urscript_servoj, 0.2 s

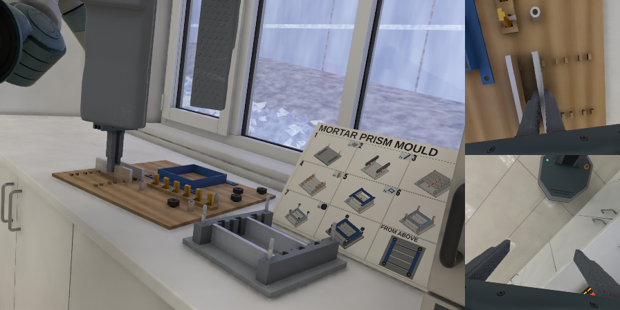R joints 116 38 -85 111 -63 102 -103, 496 -163 347, 0 0 -100, 0 100 0, 128. L joints 45 135 -106 107 -62 37 -73, -6 747 40, 0 0 -100, -43 -90 0, 10. Torso joints 739. Base. Camera 575 -384 361, -19 96 -19, 97 21 13
servoj([2.0258, 0.6605, -1.4848, 1.9355, -1.0960, 1.7715, -1.8019]) # right
rq_move(0) # right
servoj([0.7865, 2.3565, -1.8517, 1.8603, -1.0858, 0.6532, -1.2654]) # left
rq_move(236) # left
set_torso([0.739])
set_base([0.000, 0.000, 0.0000])

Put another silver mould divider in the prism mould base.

servoj([2.0245, 0.6643, -1.4848, 1.9361, -1.0971, 1.7714, -1.8049]) # right
servoj([0.7375, 2.4200, -1.7549, 1.9104, -1.0585, 0.7087, -1.2514]) # left
rq_move(255) # left
